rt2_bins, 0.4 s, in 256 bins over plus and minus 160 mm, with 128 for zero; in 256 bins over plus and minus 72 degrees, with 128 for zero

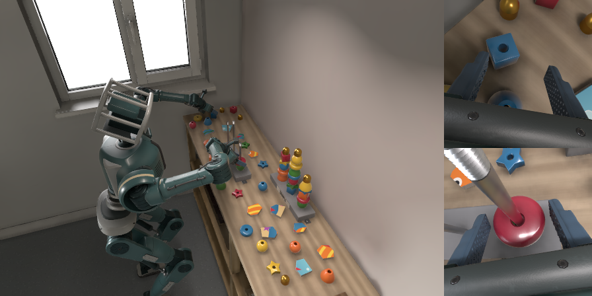R 545 19 101, 69 9 -72, 13 -99 0, 69. L 550 562 76, 61 35 -71, 50 -86 0, 66. Base. Camera 111 -1122 1166, 22 75 -63, 95 -30 -3

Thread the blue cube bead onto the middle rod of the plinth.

0 117 127 136 128 128 128 94 135 144 122 128 128 128 102 128 128 128
